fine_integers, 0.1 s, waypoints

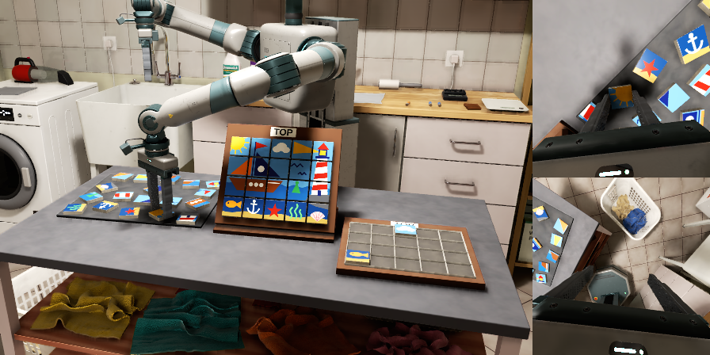R 509 -279 301, 0 0 -100, -35 -94 0, 128. L 699 325 26, 0 0 -100, 23 -97 0, 51. Base. Camera 1128 1608 610, -48 -81 -35, -86 51 0
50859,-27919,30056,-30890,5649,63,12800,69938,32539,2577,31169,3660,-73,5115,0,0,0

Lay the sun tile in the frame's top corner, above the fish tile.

50849,-27946,30051,-30915,5518,63,12800,69816,35248,5394,31176,3553,-113,4415,-16,52,-10
